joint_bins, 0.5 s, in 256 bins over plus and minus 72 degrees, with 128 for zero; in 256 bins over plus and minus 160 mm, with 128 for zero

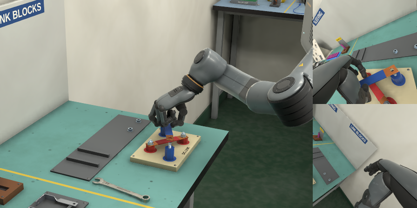R joints 74 72 -28 109 -102 102 -132, 495 -156 453, 0 0 -100, 100 0 0, 96, tips 17 -13 122, 29 106 124, 6 107 125, -18 107 121. L joints 36 57 -65 123 17 -84 95, 524 155 76, 2 -1 -100, -94 -34 -1, 7, tips 17 -30 108, 25 -61 109, 6 -45 63, -13 -42 57. Torso joints 724. Camera 445 1500 719, 8 -92 -39, -100 -9 2

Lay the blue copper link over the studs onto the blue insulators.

128 128 128 128 128 128 128 255 128 128 128 128 128 128 128 128 128 128 128 128 127 126 127 126 127 128 129 0 128 128 128 128 128 128 128 128 128 128 128 128 128
